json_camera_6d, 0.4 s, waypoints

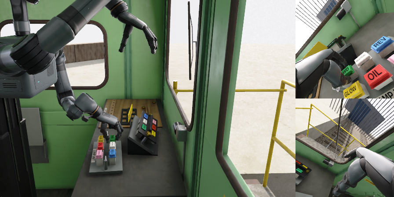R -39 -182 937, -1 95 31, 100 3 -5, 96, tips 17 -13 122, 29 106 123, 6 107 125, -18 107 121. L -173 188 1233, 6 91 41, -99 10 -9, 30, tips 16 -23 123, 26 -70 125, 6 -69 124, -13 -41 60. Base. Camera 639, 1 -95 -31
{"right": {"position": [-0.039, -0.182, 0.937], "rotation": [0.059, -0.312, 0.948, 0.998, 0.028, -0.053], "gripper": 0.096, "thumb": [0.017, -0.013, 0.122], "index": [0.029, 0.106, 0.123], "middle": [0.006, 0.107, 0.125], "ring": [-0.018, 0.107, 0.121]}, "left": {"position": [-0.173, 0.188, 1.233], "rotation": [0.123, 0.399, -0.909, -0.991, 0.105, -0.088], "gripper": 0.030, "thumb": [0.016, -0.023, 0.123], "index": [0.026, -0.070, 0.125], "middle": [0.006, -0.069, 0.124], "ring": [-0.013, -0.041, 0.060]}, "base": [0.000, 0.000, 0.000]}

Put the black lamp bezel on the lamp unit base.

{"right": {"position": [-0.039, -0.183, 0.937], "rotation": [0.059, -0.312, 0.948, 0.998, 0.028, -0.053], "gripper": 0.096, "thumb": [0.017, -0.013, 0.122], "index": [0.029, 0.106, 0.124], "middle": [0.006, 0.107, 0.125], "ring": [-0.018, 0.107, 0.121]}, "left": {"position": [-0.172, 0.174, 1.229], "rotation": [0.123, 0.399, -0.909, -0.991, 0.106, -0.087], "gripper": 0.033, "thumb": [0.017, -0.021, 0.123], "index": [0.026, -0.071, 0.125], "middle": [0.006, -0.070, 0.124], "ring": [-0.013, -0.040, 0.066]}, "base": [0.000, 0.000, 0.000]}
